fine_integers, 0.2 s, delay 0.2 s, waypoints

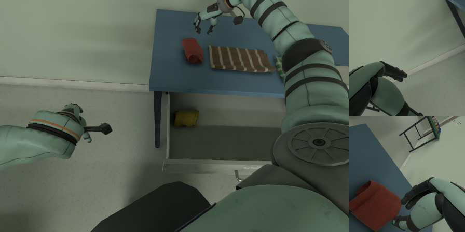R 622 -483 928, 17 -22 -96, 63 77 -6, 24, tips 13 21 105, 17 57 105, 3 58 105. L 450 50 863, 9 0 -100, -100 1 -9, 81, tips 13 11 103, 18 -88 105, 3 -89 106. Base. Head -30 50. Camera 155 -40 1297, 40 -32 -86, -49 -87 9
62174,-48335,92835,9585,27342,-2175,2417,1257,2066,10491,1737,5715,10489,317,5771,10538,44995,4959,86330,-21691,21824,-1044,8060,1276,1074,10309,1765,-8787,10466,325,-8928,10556,0,0,0,-5243,8728

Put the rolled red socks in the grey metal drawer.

62824,-45288,92765,7474,28223,-934,2422,1257,2074,10491,1736,5718,10487,315,5830,10544,44921,4912,86344,-21648,21751,-1131,8031,1275,1108,10324,1765,-8945,10447,329,-8945,10553,20,34,9,-5226,8728
